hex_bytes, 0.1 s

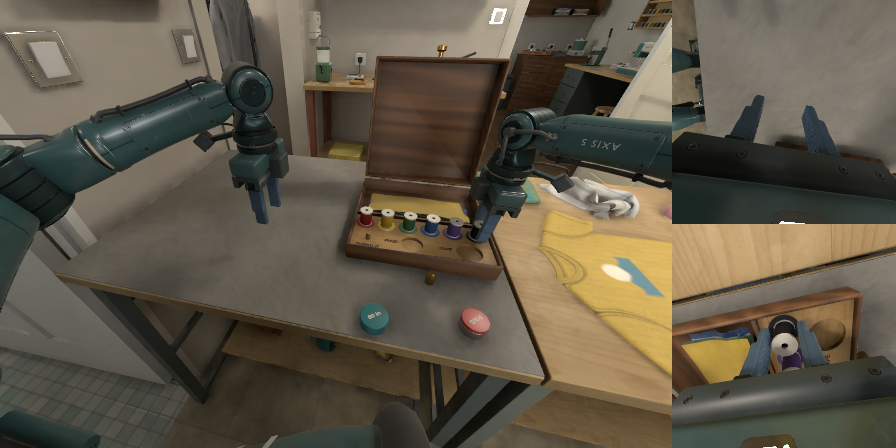R 306 341 417, -1 100 0, -21 0 -98, 33. L -130 279 407, -1 100 0, 22 0 98, 49. Base. Head 12 38. Camera 394, 0 61 79, 100 0 0

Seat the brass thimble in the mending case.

8038027AA800800800B328008008008008008008E3800800800800800
